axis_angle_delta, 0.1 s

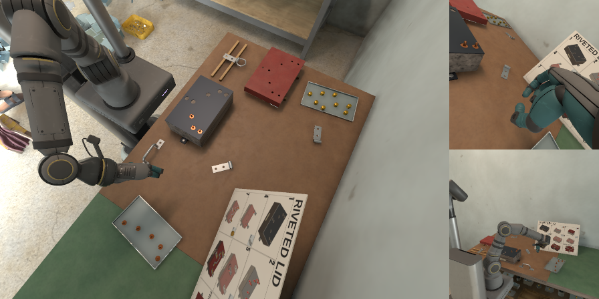R 418 -193 126, 4 21 -98, 89 44 13, 6, tips 15 26 90, 15 53 92, 6 36 62. Base. Camera 675 -208 702, -19 29 -94, 85 52 -1

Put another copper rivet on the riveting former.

position: 0.7 -7.1 -3.2; rotation: 0.09 0.03 -1.00 18.3; thumb: 0.0 0.0 0.0; index: 0.0 -0.1 0.0; middle: -0.1 0.0 0.0
